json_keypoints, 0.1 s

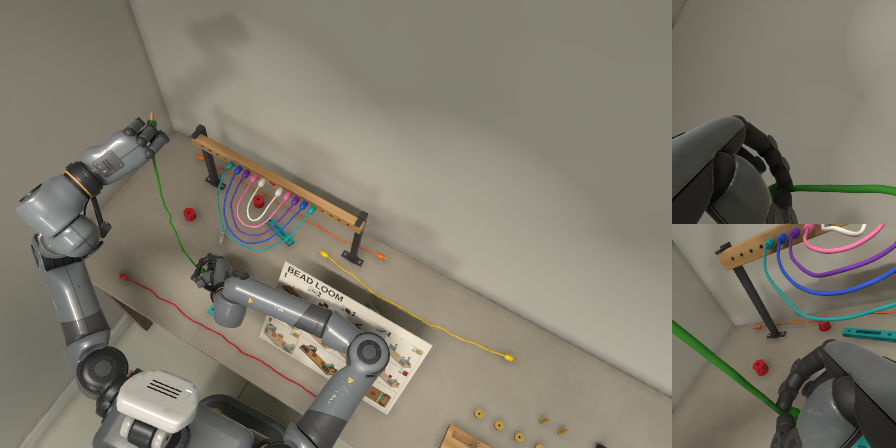R 425 229 168, -12 83 -55, 98 -1 -22, 0, tips 17 36 108, 24 51 109, 6 45 63, -14 42 57. L 479 250 696, 90 21 -38, -41 69 -60, 0, tips 17 -37 108, 24 -50 109, 6 -45 63, -14 -43 57. Base. Camera 93 -249 1465, 43 14 -89, 43 -90 7
{"right": {"points": [439.3, 129.9, 234.0, 415.7, 229.2, 170.0, 435.2, 229.0, 165.7], "thumb": [17.1, 36.4, 107.7], "index": [24.3, 50.8, 109.0], "middle": [5.6, 44.8, 63.2], "ring": [-13.5, 42.5, 56.7]}, "left": {"points": [370.7, 225.5, 741.6, 474.7, 257.3, 689.8, 482.9, 243.6, 701.8], "thumb": [17.2, -36.6, 108.1], "index": [24.2, -50.1, 108.8], "middle": [5.6, -45.0, 63.4], "ring": [-13.5, -42.6, 56.7]}, "base": [0.0, 0.0, 0.000]}

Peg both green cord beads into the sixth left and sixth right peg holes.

{"right": {"points": [445.0, 122.3, 248.8, 422.1, 220.6, 183.1, 442.1, 221.1, 180.0], "thumb": [19.1, 47.4, 102.7], "index": [23.3, 40.8, 103.0], "middle": [5.6, 44.8, 63.0], "ring": [-13.4, 42.6, 56.6]}, "left": {"points": [376.6, 228.8, 731.7, 479.1, 256.7, 675.1, 487.5, 242.7, 686.9], "thumb": [18.3, -44.7, 104.1], "index": [24.2, -43.9, 104.8], "middle": [5.6, -44.5, 63.7], "ring": [-13.3, -41.8, 57.1]}}
